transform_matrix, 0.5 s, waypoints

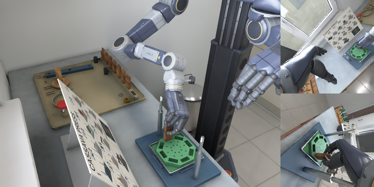R 442 126 100, 45 -11 -88, 21 98 -2, 14, tips 15 30 124, 23 60 125, 6 59 125, -10 43 56, -22 42 51. L 446 373 392, 0 0 -100, -88 48 0, 96, tips 15 12 123, 21 -106 124, 4 -106 125, -13 -107 122, -28 -104 102. Base. Camera 944 539 725, -54 -61 -59, -75 67 -1
right matrix: -0.866 0.208 0.455 0.442 0.175 0.978 -0.114 0.126 -0.468 -0.019 -0.883 0.100; gripper: 0.014; thumb: 0.015 0.030 0.124; index: 0.023 0.060 0.125; middle: 0.006 0.059 0.125; ring: -0.010 0.043 0.056; little: -0.022 0.042 0.051
left matrix: -0.480 -0.877 -0.003 0.446 -0.877 0.480 0.001 0.373 0.001 0.003 -1.000 0.392; gripper: 0.096; thumb: 0.015 0.012 0.123; index: 0.021 -0.106 0.124; middle: 0.004 -0.106 0.125; ring: -0.013 -0.107 0.122; little: -0.028 -0.104 0.102
base: 0.000 0.000 0.000

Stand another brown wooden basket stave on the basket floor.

right matrix: -0.874 0.170 0.455 0.428 0.142 0.985 -0.094 0.120 -0.465 -0.017 -0.885 0.138; gripper: 0.022; thumb: 0.015 0.028 0.124; index: 0.023 0.065 0.125; middle: 0.006 0.065 0.125; ring: -0.010 0.040 0.062; little: -0.021 0.039 0.056
